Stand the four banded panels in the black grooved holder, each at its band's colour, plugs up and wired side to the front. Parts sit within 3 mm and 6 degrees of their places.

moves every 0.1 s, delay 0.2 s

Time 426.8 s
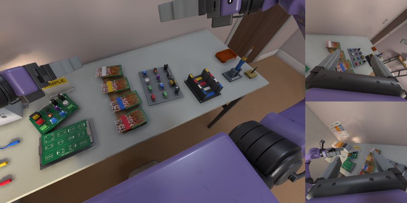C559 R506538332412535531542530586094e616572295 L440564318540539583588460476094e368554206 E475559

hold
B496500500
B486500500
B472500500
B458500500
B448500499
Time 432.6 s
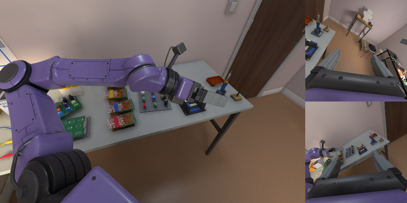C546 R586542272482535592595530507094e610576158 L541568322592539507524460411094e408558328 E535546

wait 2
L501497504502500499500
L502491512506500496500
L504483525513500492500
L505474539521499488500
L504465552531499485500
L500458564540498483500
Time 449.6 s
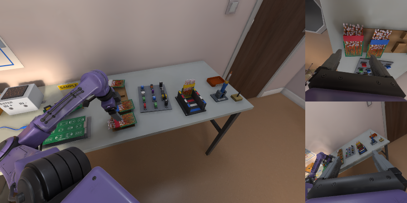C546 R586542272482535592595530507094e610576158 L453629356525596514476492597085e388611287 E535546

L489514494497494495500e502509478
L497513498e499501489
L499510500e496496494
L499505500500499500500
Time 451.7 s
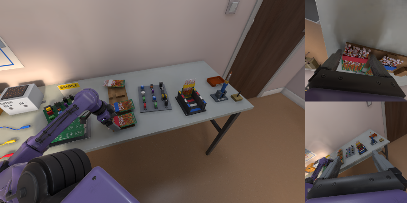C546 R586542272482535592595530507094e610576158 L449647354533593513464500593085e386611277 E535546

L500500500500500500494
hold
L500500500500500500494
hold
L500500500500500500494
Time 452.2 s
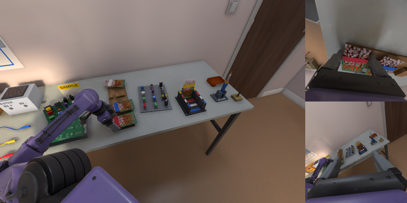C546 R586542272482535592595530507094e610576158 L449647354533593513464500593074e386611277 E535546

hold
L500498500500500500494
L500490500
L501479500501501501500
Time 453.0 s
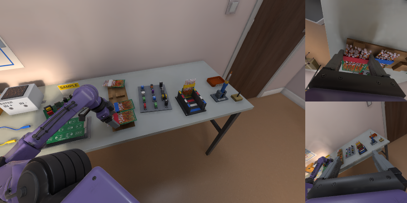C546 R586542272482535592595530507094e610576158 L451638355531594514467497594073e384606283 E535546

L536469520508514516500e509452565
L538475520508515517500
L538479519509515517500
L538481519509515517500
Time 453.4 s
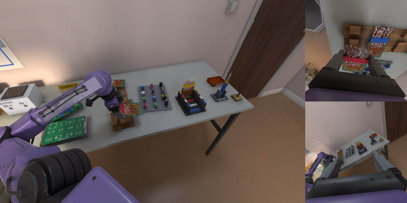C546 R586542272482535592595530507094e610576158 L462627360516597517483485597073e386591303 E535546

L538483519509515517500
L539485519509515517500
L539487519509515517500
L540489519509515517500
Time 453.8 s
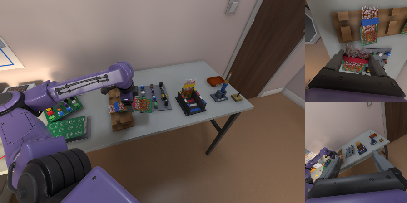C546 R586542272482535592595530507094e610576158 L474621367500597526504474597073e397571320 E535546

L540490519509515517500
L540490518509515516500
L540490518509515516500e556472520
L541489517509515517500e557477517
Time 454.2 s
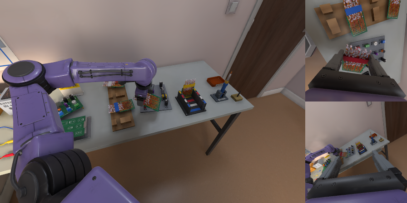C546 R586542272482535592595530507094e610576158 L487618373486592536525468591073e414555331 E535546

L542490517509515517500
L542490517509515517500
L542490517509515517500
L542489517509515517500
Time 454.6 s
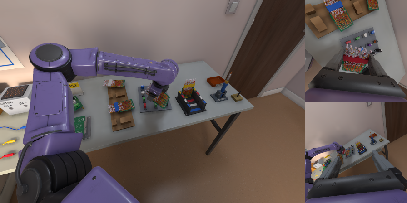C546 R586542272482535592595530507094e610576158 L501614379476584548546466582073e434548336 E535546

L542489517509515517500e553497502
L542490517509515517500e551502500
L542490517510515517500e550504498
L543490517510515517500e549506496
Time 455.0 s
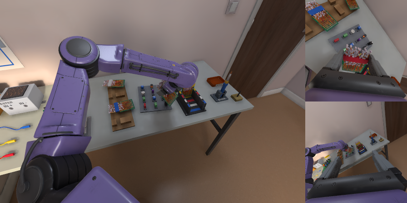C546 R586542272482535592595530507094e610576158 L515611384470573561565470569073e452546337 E535546

L544490517510515517500e547509495
L544491517509515517500
L544491517509515518500
L543492516510515518500
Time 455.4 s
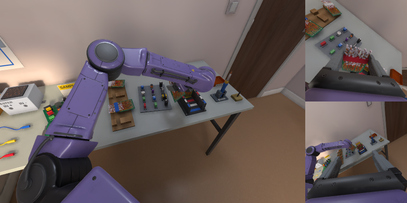C546 R586542272482535592595530507094e610576158 L529608390468560573581478554073e468549335 E535546

L543493516510514517500
L542494515509514517500e537521489
L539496514508513515500
L533499512507511513500
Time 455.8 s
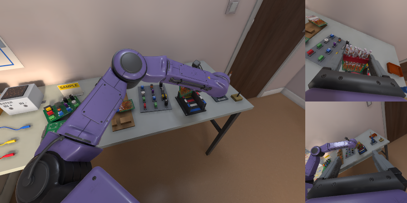C546 R586542272482535592595530507094e610576158 L544606395469546584592490539073e483554331 E535546

L522504509505508509500
L512508506
L504508504502502502500
L501507502501501501500
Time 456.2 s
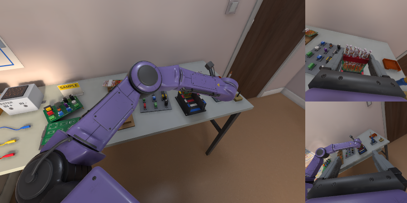C546 R586542272482535592595530507094e609576158 L553606397473537589596500529073e490560328 E535546

hold
hold
hold
hold
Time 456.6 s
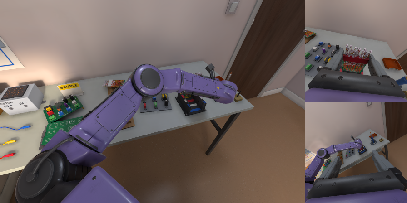C546 R586542272482535592595530507094e610576158 L553608398474536590596500528073e491561328 E535546

L499504501500500499500
L499508501501500498500
L499512501
L500514500
L500516500
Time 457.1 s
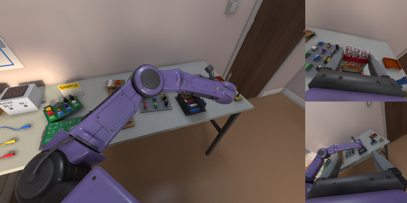C546 R586542272482535592595530507094e610576158 L553610398474535590596499528073e491562328 E535546

L500518500e502511500
L499521500e502514501
L499523500
L500522500
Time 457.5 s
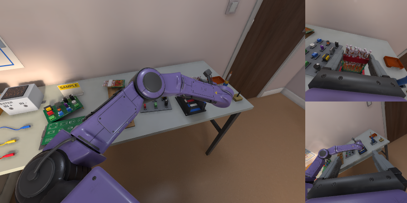C546 R586542272482535592595530507094e610576158 L553616398474535590596498528073e492565328 E535546

L500520500
L500516500
L500513500
hold
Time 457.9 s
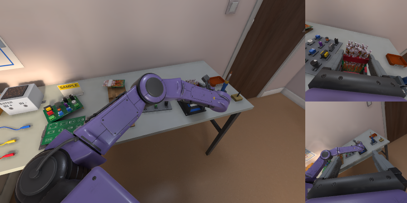C546 R586542272482535592595530507094e610576158 L553623398475535590596498528073e493569327 E535546

hold
L499501500
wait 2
L499500500499500500512
hold
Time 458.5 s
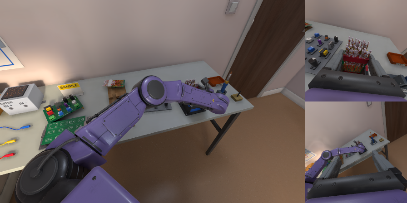C546 R586542272482535592595530507094e610576158 L553625398475535590596498528073e494570327 E535546

L500500500
hold
L501499498
L503495491
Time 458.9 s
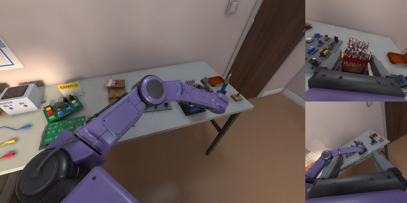C546 R586542272482535592595530507094e610576158 L553625398475536590596498528085e494570327 E535546

L502490482
L492487472497498497500e488481507
L477487465494495494500
L459492465490492490500
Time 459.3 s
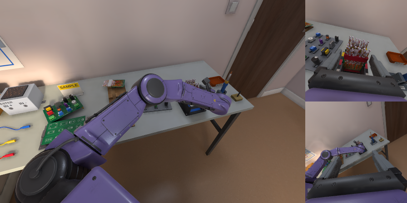C546 R586542272482535592595530507094e609576158 L553623393475537590596498528085e493567327 E535546

L444497469487490487500
L435501475485489485500e437469521
L431504480484488485500e430475519
L431505485484488485500e427484516
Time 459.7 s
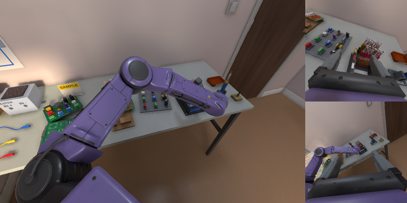C546 R586542272482535592595530507094e610576158 L538621383473551582592490537085e478555334 E535546

L432506489483487485500e424491512
L433507493483487485500e422498507
L434507497484487484500e420505502
L434507500484487484500e419511496
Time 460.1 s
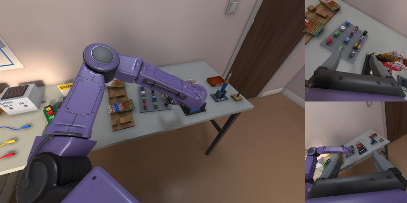C546 R586542272482535592595530507094e610576158 L516622379474569567584483551085e453551338 E535546

L435506503485487484500e421518491
L436506506484487485500
L437505509485487485500
L438504511485487485500
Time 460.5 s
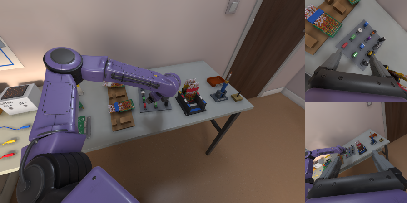C546 R586542272482535592595530507094e610576158 L495624380479584550572479566085e427555336 E535546

L440504512485487484500
L440503515486487484500
L441503516486487484500
L441502519486487484500
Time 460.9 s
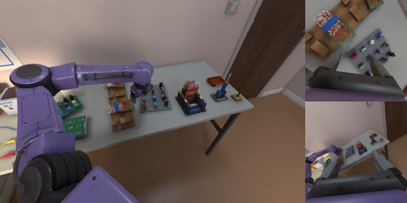C546 R586542272482535592595530507094e610576158 L475626384489594533558479579085e406565328 E535546

L442501520486487484500
L442501522487487484500
L442500523487487484500
L442500524487487484500
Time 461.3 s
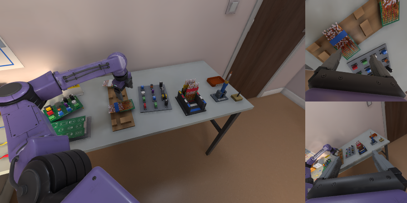C546 R586542272482535592595530507094e610576158 L455626390504599516542484589085e396573320 E535546

L443500525487487484500
L444500525488487483500
L446500525489487484500
L450501524490488485500
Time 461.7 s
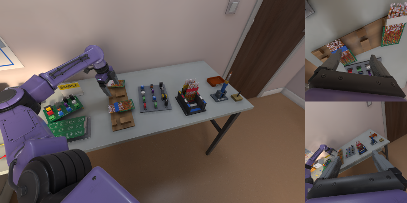C546 R586542272482535592595530507094e610576158 L437626399521598503526492596085e395575319 E535546

L458503521491490487500
L473508516494493491500
L487513510497495495500
L496511505
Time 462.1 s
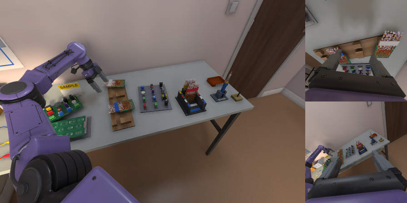C546 R586542272482535592595530507094e610576158 L422627406536593495514500599085e401571324 E535546

L499507501500499499500
hold
hold
hold
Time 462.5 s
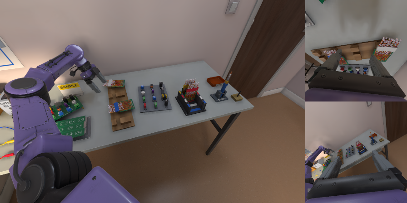C546 R586542272482535592595530507094e610576158 L421630407539592495512500599085e403571326 E535546

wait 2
B503500501
B514500506
B528500513
B542501521
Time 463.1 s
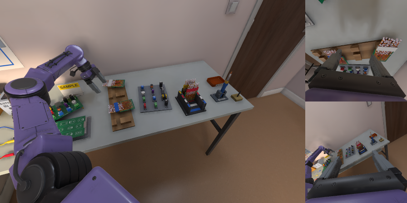C546 R586542272482535592595530507094e611576160 L422630407539592496512500599085e403571327 E535546

L502503504 B553501526
B560502528
R500500502 B561502528
B558502527
